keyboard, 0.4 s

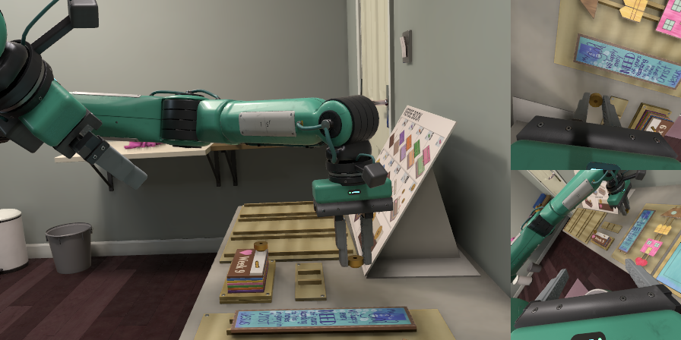R -174 72 563, 34 60 72, 63 42 -65, 110. L 135 281 730, 3 100 -1, -100 3 -1, 25. Camera 354, -1 18 98, 100 6 0

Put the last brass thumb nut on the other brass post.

L> a53 r37 w22 k6 q26 l7 x8
